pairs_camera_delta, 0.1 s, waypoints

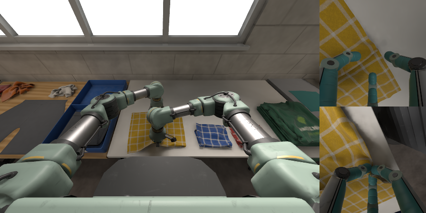R -11 212 629, 0 71 71, -86 36 -37, 3, tips 0 -11 146, 2 3 146, -12 7 146. L -21 22 807, -1 50 87, -1 -87 50, 52, tips 0 34 147, 29 -18 147, -29 -17 147. Base. Head 0 49. Camera 1502, 0 -66 -75

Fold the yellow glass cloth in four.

R: position x=+1 y=+0 z=+0 grip=+18 thumb thumb_x=+0 thumb_y=+22 thumb_z=-14 index index_x=-26 index_y=-17 index_z=-25 middle middle_x=+27 middle_y=-16 middle_z=-21 | L: position x=-1 y=+4 z=+9 rotation rx=-0.8 ry=+0.0 rz=+0.0 grip=+1 thumb thumb_x=+0 thumb_y=+1 thumb_z=+0 index index_x=+1 index_y=-1 index_z=+0 middle middle_x=+0 middle_y=+0 middle_z=+0 | base forward=+0 left=+0 turn_left=+0.0 | head pan=+0.5 tilt=-0.1
